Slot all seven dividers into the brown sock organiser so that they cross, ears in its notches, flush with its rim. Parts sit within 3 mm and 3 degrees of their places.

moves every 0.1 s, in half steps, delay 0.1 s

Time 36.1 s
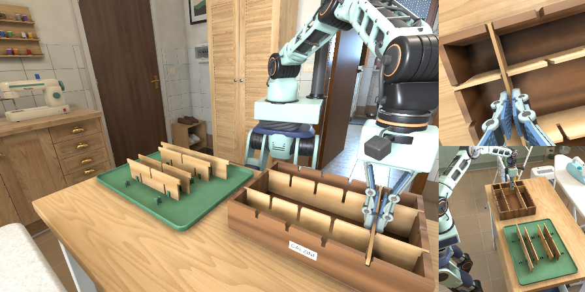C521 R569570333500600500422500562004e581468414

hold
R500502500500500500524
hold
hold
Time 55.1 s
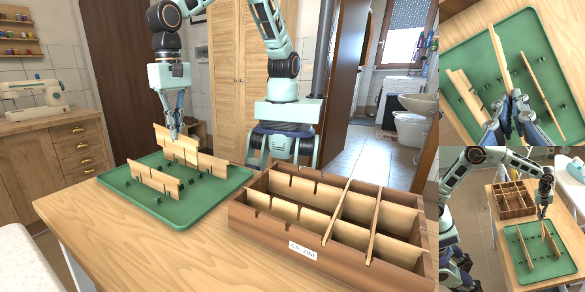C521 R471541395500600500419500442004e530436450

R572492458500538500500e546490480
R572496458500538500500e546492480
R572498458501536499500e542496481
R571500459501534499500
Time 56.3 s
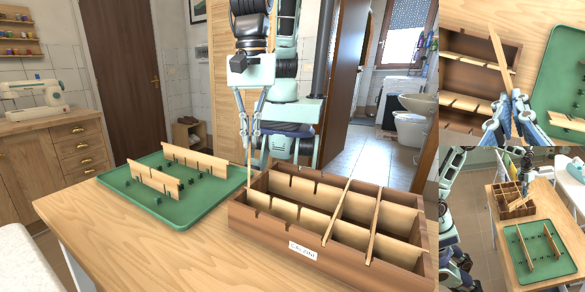C521 R519540368500600500403500522004e556435439

R571504459500536500500
R568508462501534499500
R560510465500530500500
R550512470500526500500
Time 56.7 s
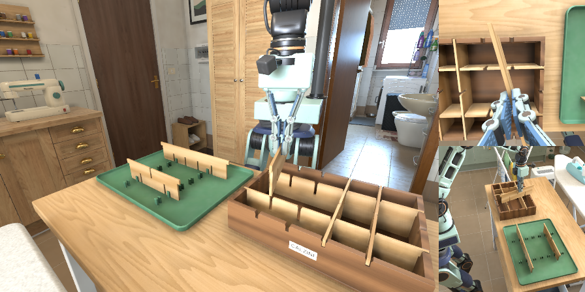C521 R534542359500600500412500547004e564438434

R543512474499522499500
R533516482499516499500
R525518485499512499500
R515518492500508500500
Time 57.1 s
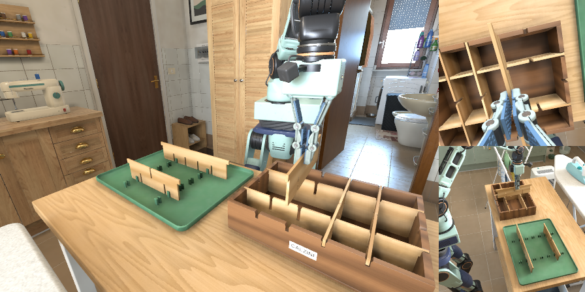C521 R542545354500600500420500560004e567441431

R506514497
hold
R500502500
hold
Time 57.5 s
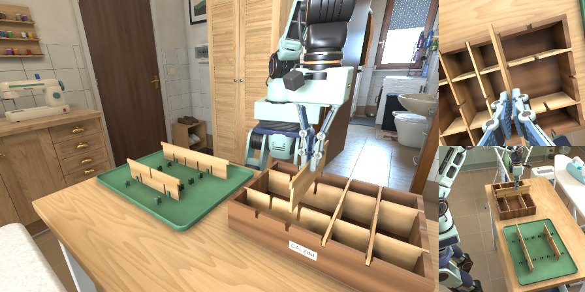C521 R544547354500600500422500562004e568442430

hold
R501504501
R501512501
R501520501
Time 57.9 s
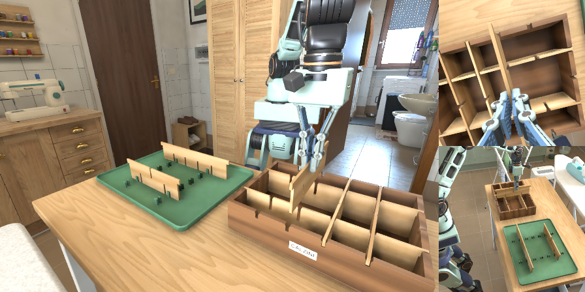C521 R544548354500600500422500562004e568442430

R500526500
R500528500
R500528500
R501530499
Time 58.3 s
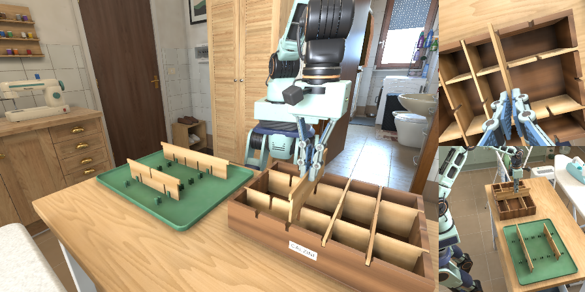C521 R544554354500600500421500562004e568444428

R500534500
R500534500
R500532500
R500532500e509516487
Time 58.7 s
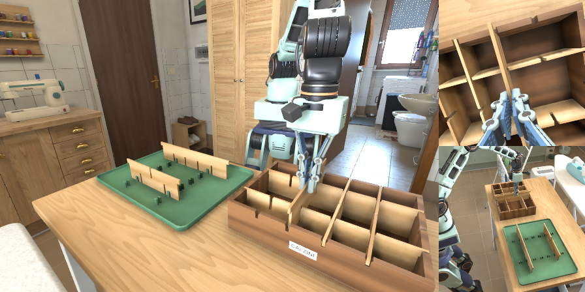C521 R544562354500600500421500562004e567447425

R500532500e509516487
R501528501e501514490
R499526501e497512492
R500520500e498510493
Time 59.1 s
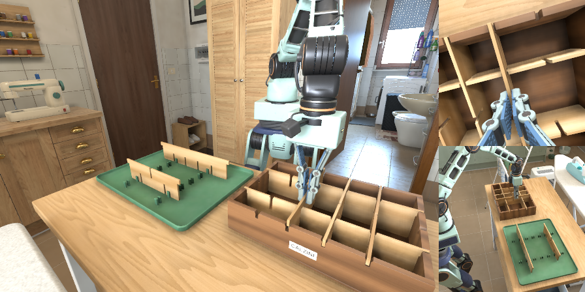C521 R544568354500600500422500562004e568451423

R500514500501500501500e500506494
hold
hold
hold
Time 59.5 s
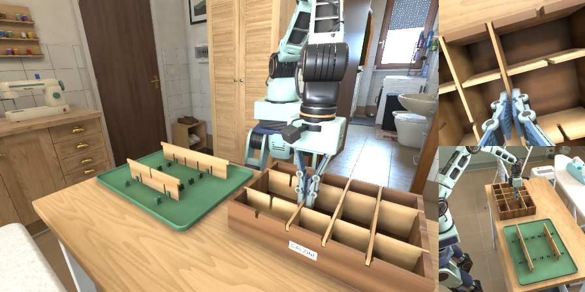C521 R544570354499600500422499562004e568451422

R500504500500500500524
hold
hold
hold
R500498500
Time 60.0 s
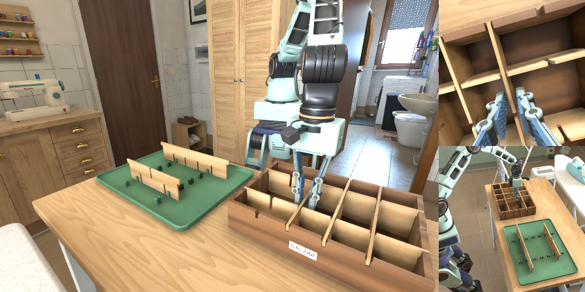C521 R544570354500600500422499562029e568452422

hold
hold
hold
R500488500
R499472501
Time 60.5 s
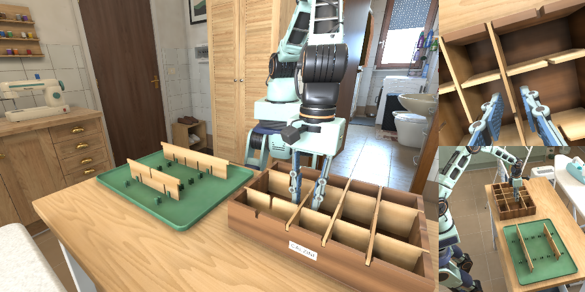C521 R544569354499600500422499562030e568451423

R490448505500496500500
R478430509500488500500
R453436522500478500500
R432456532500468500500
